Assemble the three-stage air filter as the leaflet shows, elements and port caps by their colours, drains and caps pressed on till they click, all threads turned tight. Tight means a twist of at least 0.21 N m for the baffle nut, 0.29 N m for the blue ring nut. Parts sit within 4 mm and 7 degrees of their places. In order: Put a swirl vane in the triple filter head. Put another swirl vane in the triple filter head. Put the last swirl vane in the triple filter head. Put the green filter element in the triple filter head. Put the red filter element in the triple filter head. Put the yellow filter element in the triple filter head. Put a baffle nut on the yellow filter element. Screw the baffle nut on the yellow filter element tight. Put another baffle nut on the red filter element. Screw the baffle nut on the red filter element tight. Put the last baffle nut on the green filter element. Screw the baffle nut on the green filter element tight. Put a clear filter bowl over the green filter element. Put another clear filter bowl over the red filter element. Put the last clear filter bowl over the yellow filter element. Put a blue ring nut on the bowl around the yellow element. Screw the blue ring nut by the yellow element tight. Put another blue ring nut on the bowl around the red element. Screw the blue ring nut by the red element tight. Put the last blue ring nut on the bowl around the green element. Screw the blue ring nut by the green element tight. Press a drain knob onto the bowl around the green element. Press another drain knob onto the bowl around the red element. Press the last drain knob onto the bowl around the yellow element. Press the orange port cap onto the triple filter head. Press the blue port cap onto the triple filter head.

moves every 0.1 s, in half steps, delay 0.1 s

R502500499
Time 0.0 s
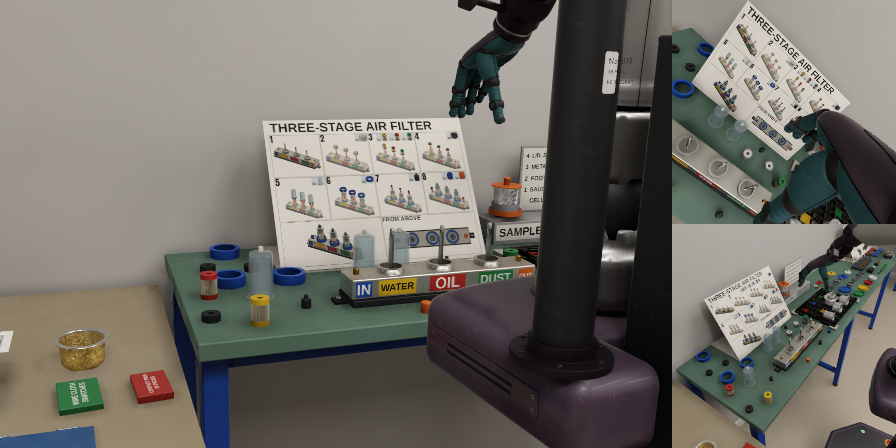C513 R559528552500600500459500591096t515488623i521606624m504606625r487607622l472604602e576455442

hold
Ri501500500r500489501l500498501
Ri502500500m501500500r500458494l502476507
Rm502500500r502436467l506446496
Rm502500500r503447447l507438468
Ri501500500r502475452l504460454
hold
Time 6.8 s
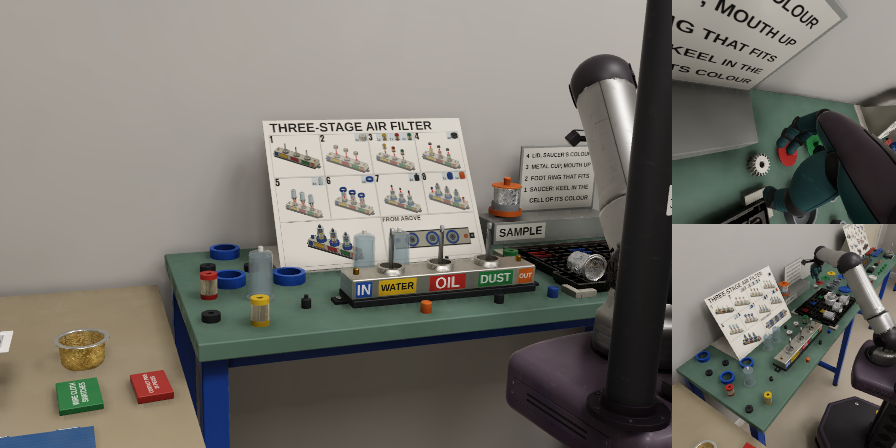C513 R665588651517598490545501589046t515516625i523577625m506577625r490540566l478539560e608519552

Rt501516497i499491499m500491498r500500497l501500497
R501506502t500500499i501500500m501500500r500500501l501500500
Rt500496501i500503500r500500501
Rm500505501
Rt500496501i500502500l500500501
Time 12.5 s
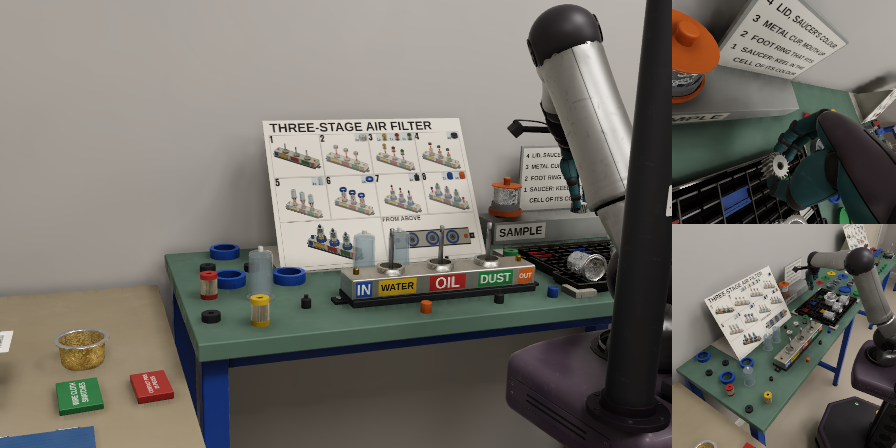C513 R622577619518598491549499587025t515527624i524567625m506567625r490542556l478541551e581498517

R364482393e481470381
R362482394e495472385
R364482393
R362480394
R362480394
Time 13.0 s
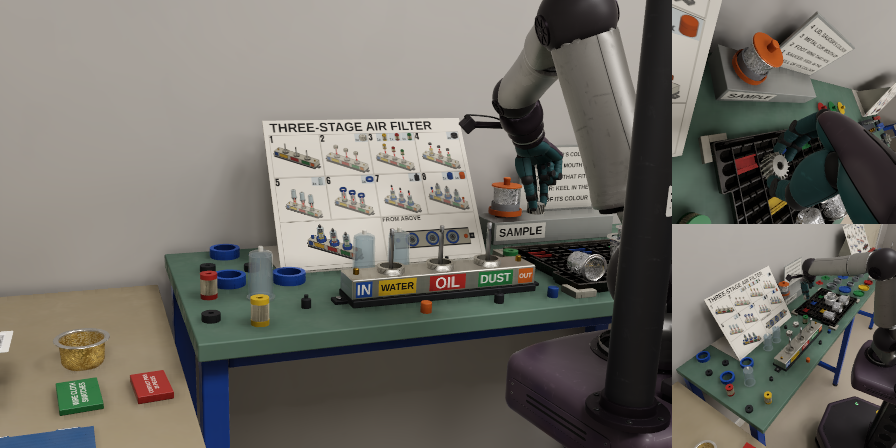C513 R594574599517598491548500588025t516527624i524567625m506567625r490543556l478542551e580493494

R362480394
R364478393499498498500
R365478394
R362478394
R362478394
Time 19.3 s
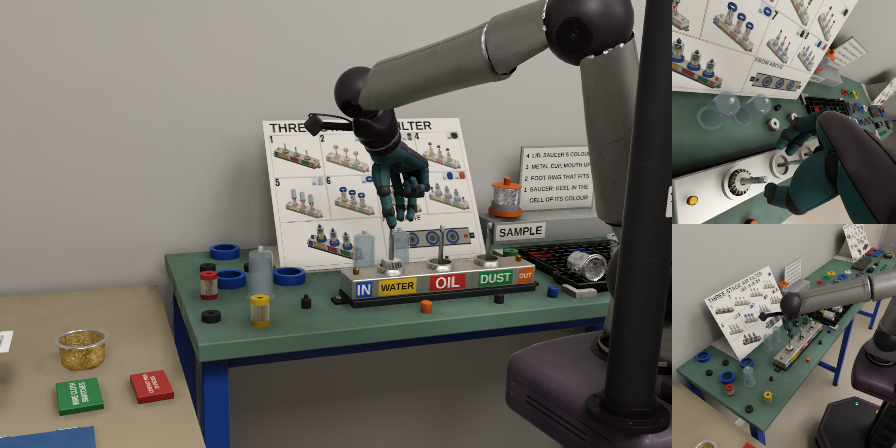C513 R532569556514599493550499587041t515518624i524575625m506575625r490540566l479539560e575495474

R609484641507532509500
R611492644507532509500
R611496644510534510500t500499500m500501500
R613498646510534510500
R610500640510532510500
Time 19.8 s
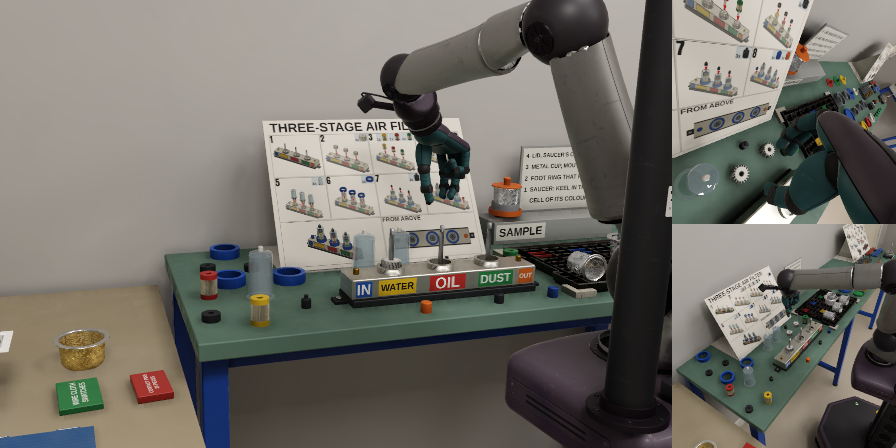C513 R553567585506600495568499573043t515518624i524576625m506576625r490540566l479539560e569497486

R606502633509528508500
R590508613509524508500i500501500
R566516583508520507500
R542518551
R524512524502508503500
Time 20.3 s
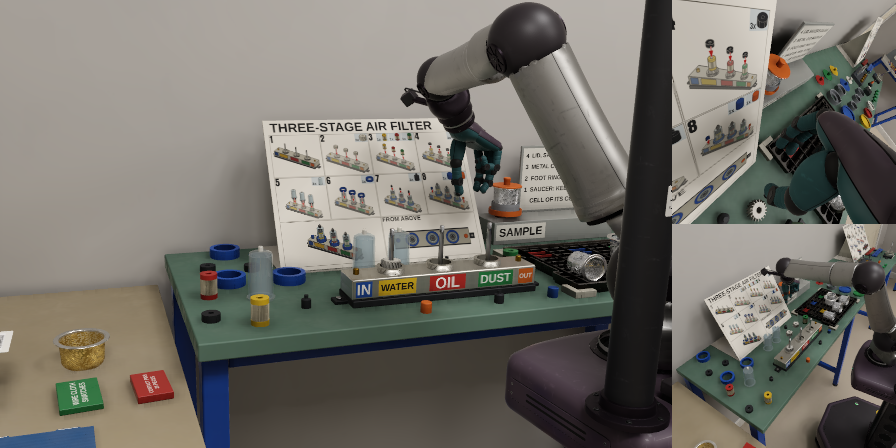C513 R569569606501600499579500561044t515518624i524576625m506576625r490540566l479539560e563501501

hold
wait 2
R502500499
hold
B499503500
B495510500
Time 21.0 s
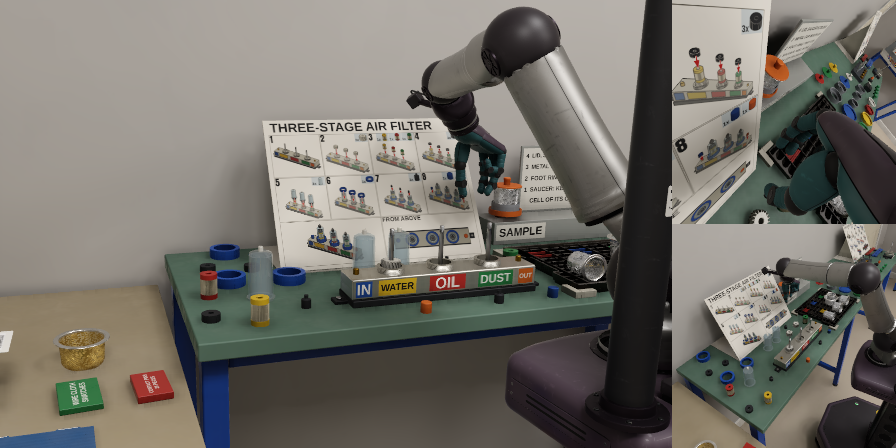C513 R570570607500600500580500560044t515518624i524576625m506576625r490540566l479539560e562502502

B491522500
B486533500
B481543500
B478550500
B476556500
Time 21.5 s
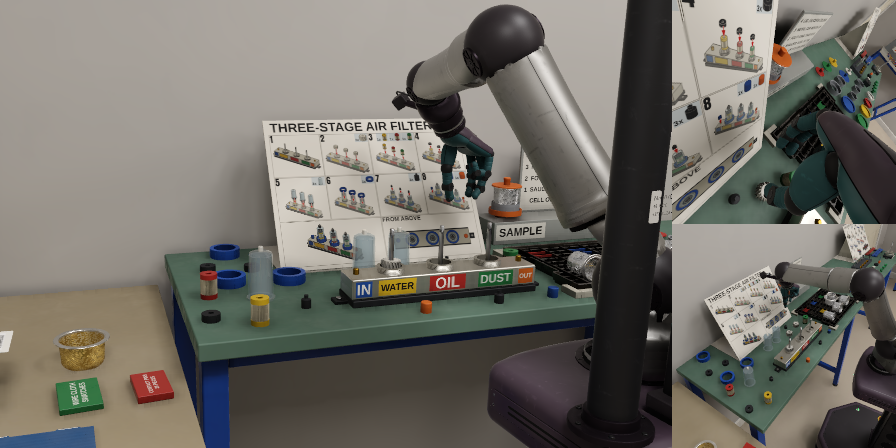C513 R559570594500600499580501560044t515518624i524576625m506576625r490540566l479539560e549502487

B475559500
B475559500
B476556500
B477552500
B480546500
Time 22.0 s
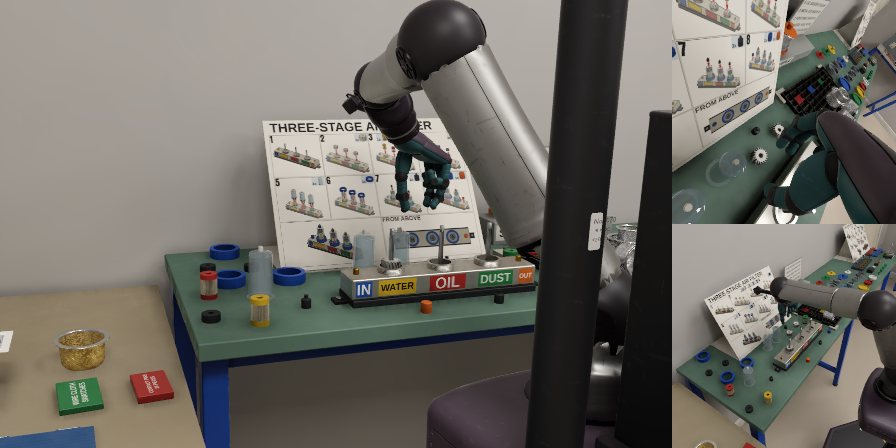C513 R535570569500600500580500560044t515518624i524576625m506576625r490540566l479539560e526502462

B484538500
B488527500
B493516500
hold
hold
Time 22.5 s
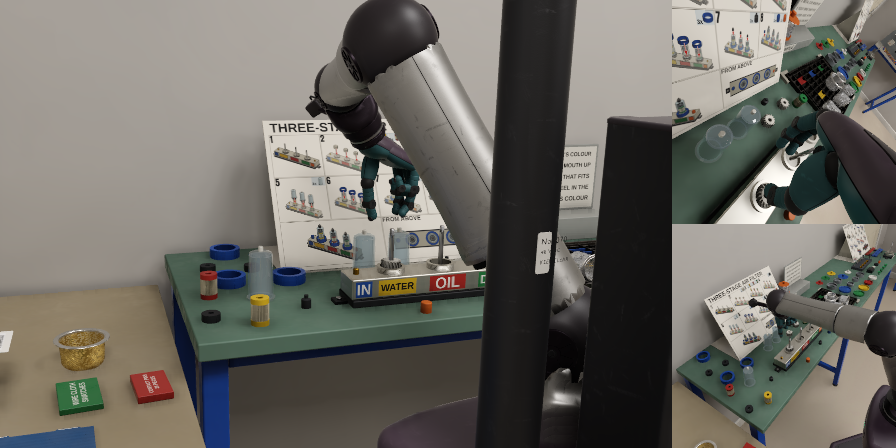C513 R524570556500600500580500560044t515518624i524576625m506576625r490540566l479539560e516502452

R515506509 B500500500
R526514518
R548530536
R572544558
R593558577
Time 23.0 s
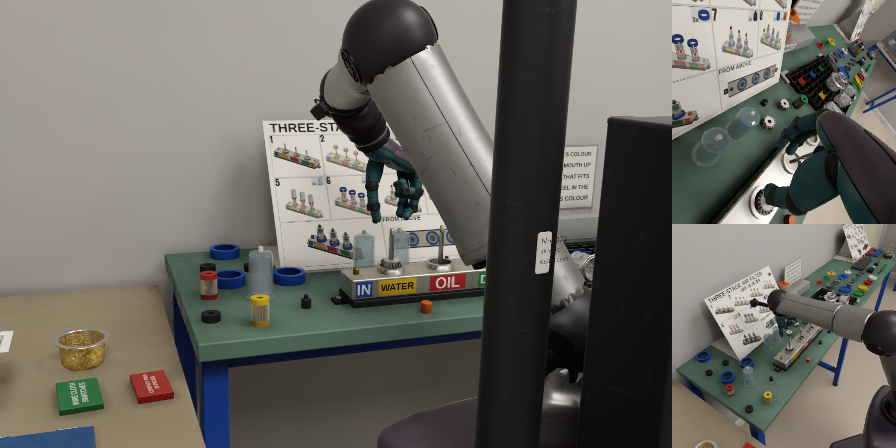C513 R528573560500600499580500560044t515518624i524576625m506576625r490540566l479539560e516504457

R604564586
R605568583
R596566575
R574558557
R549548538
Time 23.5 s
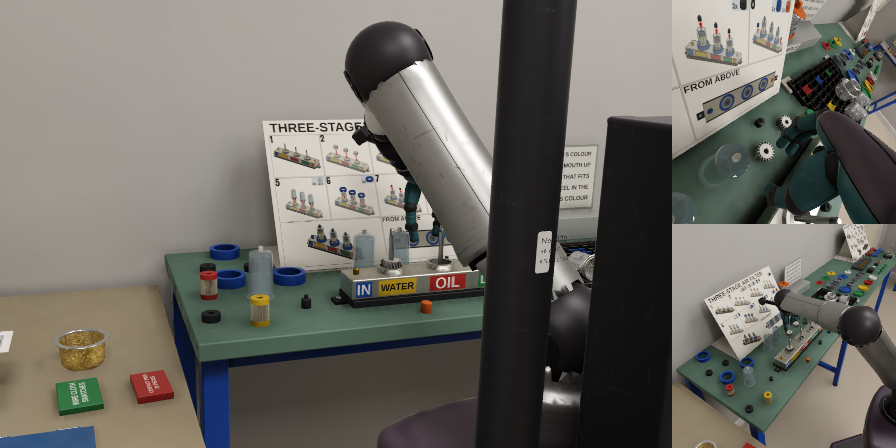C513 R547586576500600499580501560044t515518624i524576625m506576625r490540566l479539560e518510474

R527530519
hold
hold
hold
hold
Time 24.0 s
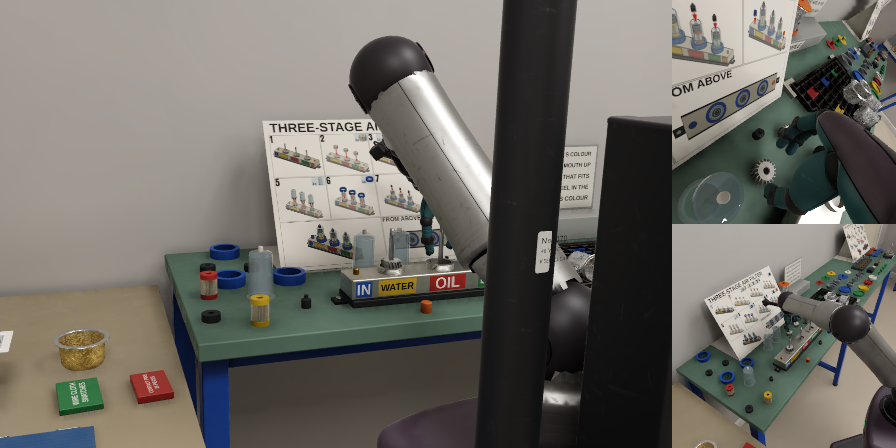C513 R552591580500600499580500560044t515518624i524576625m506576625r490540566l479539560e519512478

R502508499t500501500
R502520499
R502534499t500506499i500498500m500497499l500500499
R502540499t500502500i500497500m500497500
R502538499t500505499i500498500
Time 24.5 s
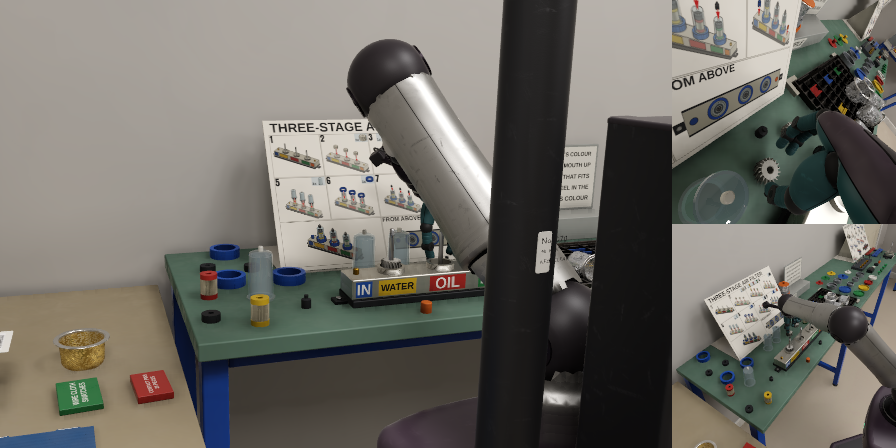C513 R552595580500600500580500560038t515521624i524575625m506574625r490540566l478539559e518514479

R502530499t500503500i500497500m500497500
R500518497i500496500m500495500l500500501
R500508497500504500500t500502500
R500502500500506500500t500503500i500496500m500496500
R500500500502506499500i500496500m500495500
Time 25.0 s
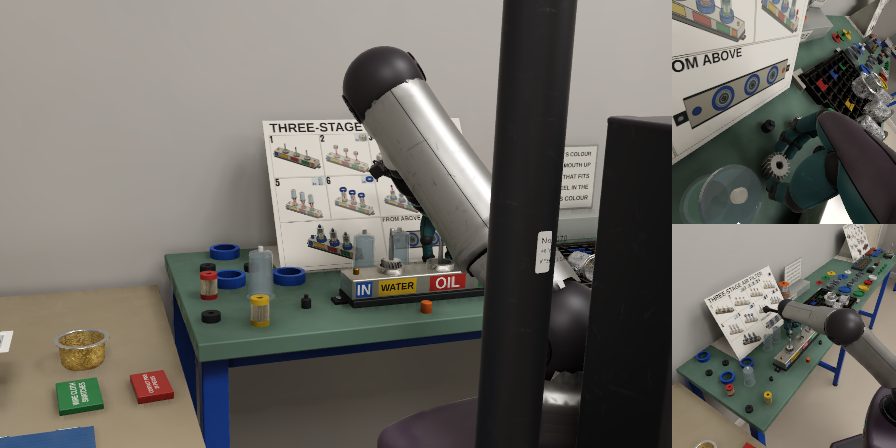C513 R552599580500600499581500559030t515525624i524570625m506569625r490540566l478539560e516515480

Ri500496500
R502500499500502500500t500498500i500496500m500501500
R503500498t500504499i500499500m500499499l501500499
Rt501511498i499498499m500496498r500501498l501501498
Rt501516497i499496499m500493498r500500497l501500497
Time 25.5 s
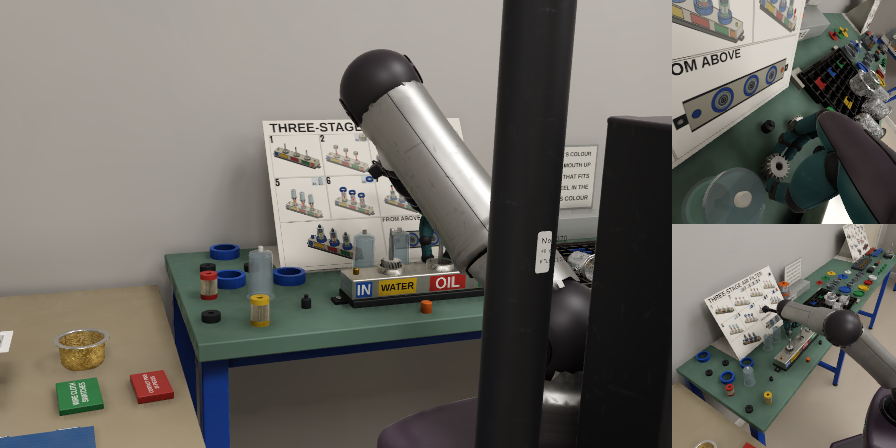C513 R552599580500600500582500557027t515525624i524568625m506567625r490540565l479539559e516516480

Rt501511498i499496499m500495499l501500497
R502496499i499494499m499494499r500500497l501500497
R502482499t500510498m499493498r500500497
R502464496l500500498
R501432489r500500497l500500498
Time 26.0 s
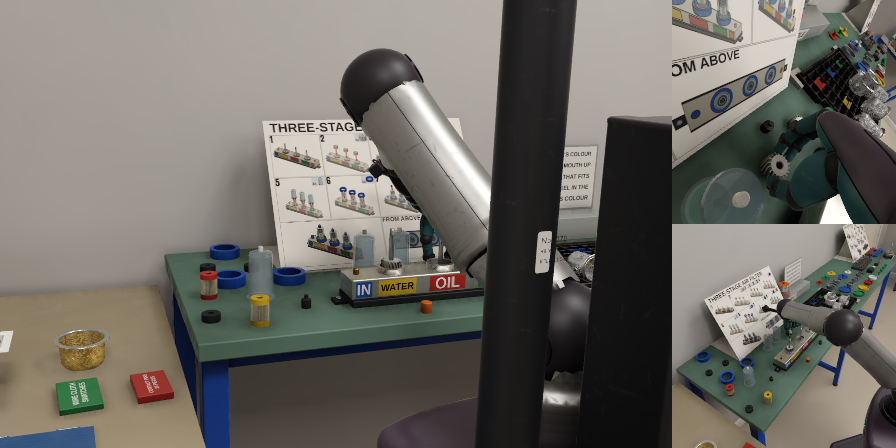C513 R552597580500600500582500557026t515526624i523567625m506566625r490540561l479539555e516515480

R498406478
R494384456t501512497r500501497l500501498
R491372436500498500500
R490370415500496500500l500501498
R490380402t501514496i500494498m500493497r499501499
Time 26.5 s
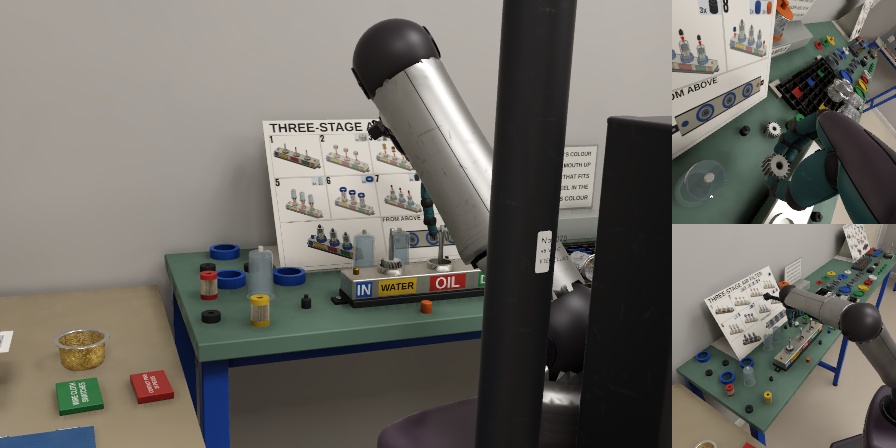C513 R550576571500600500581500558026t515526624i523567625m506566625r490541558l479540552e521504466

R489410400500496500500t501516496i499493498m500492497r499501499l500501499
R489444407498496501500l500501499
R491486433r500501499
R496514462
R501522484
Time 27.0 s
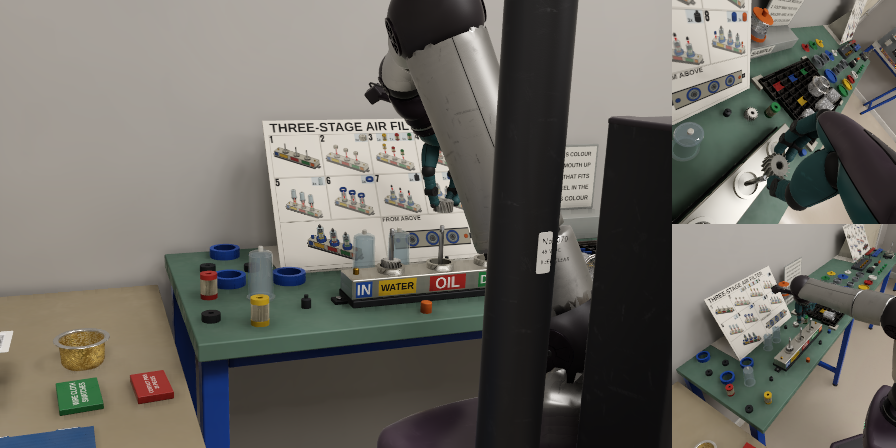C513 R548565555500600500580500560025t515527624i523567625m506566625r490542556l478542551e528496450

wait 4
R502500499
hold
Rt500516495r500501499
hold
R502500499
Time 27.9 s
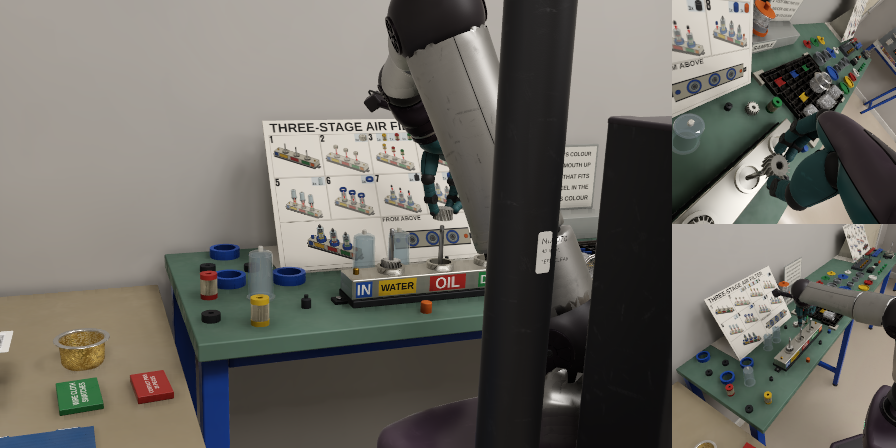C513 R548567555500600500580500560025t515527624i523567625m506566625r490542556l478542551e527496449

hold
hold
R500508497
R502516496
R501522494
R502524496
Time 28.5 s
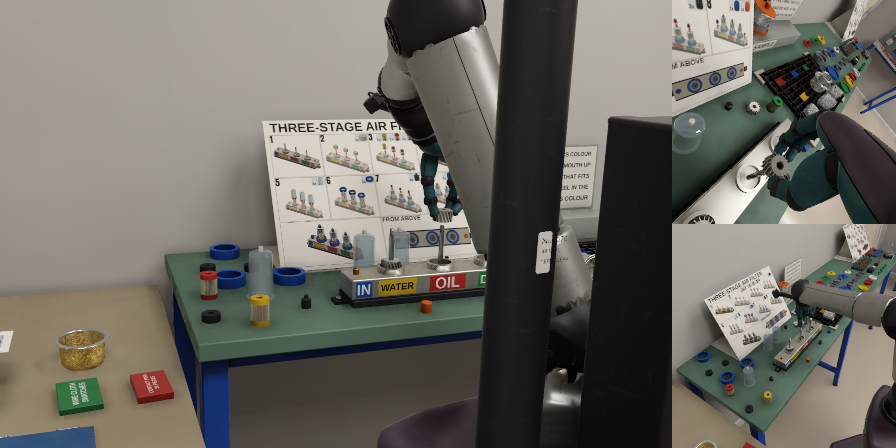C513 R548569555500600500580500560025t515527624i523567625m506566625r490543556l478542551e527496450

R502530499
R502540499
R502552499
R502560499
R502562499
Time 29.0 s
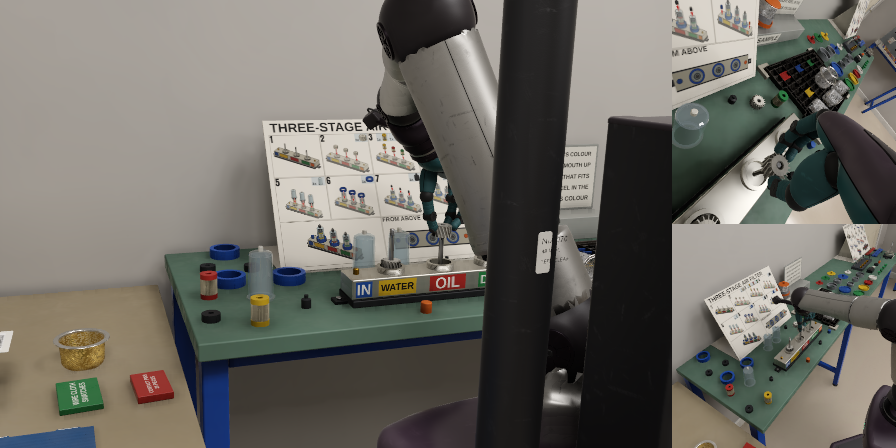C513 R547576555500600500580500560025t515527624i523567625m506566625r490543556l478542551e524498452

R503558498
R502548499
R502536499
R502522499
hold
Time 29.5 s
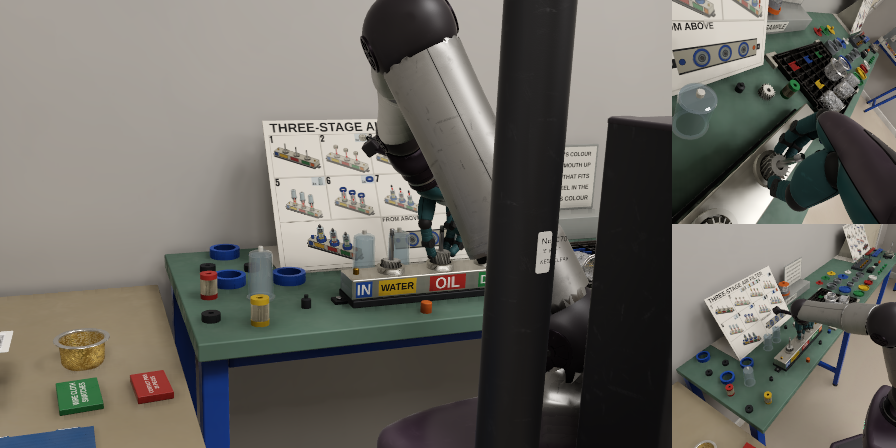C513 R547587555500600500580500560025t515527624i523567625m506566625r490543556l478542551e520500455

hold
hold
hold
R502500499500496500500t500508498i500496499m500496498
R502500499500494500500t500501500i500499500m500499500
R502500499500494500500t500498500i500502500m500502500
